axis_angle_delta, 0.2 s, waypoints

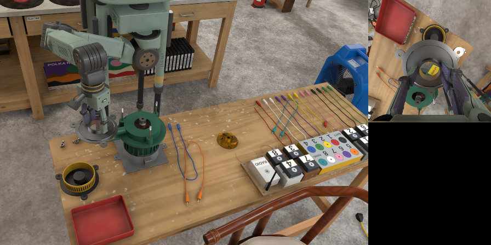R 596 -283 244, 0 2 -100, -87 -49 0, 52. Base. Camera 1357 -430 998, -62 38 -69, 41 90 13

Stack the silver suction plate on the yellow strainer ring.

position: 2.1 -7.5 -14.0; rotation: -0.38 -0.05 0.92 2.1; gripper: 4.4
base: -0.1 0.0 0.0
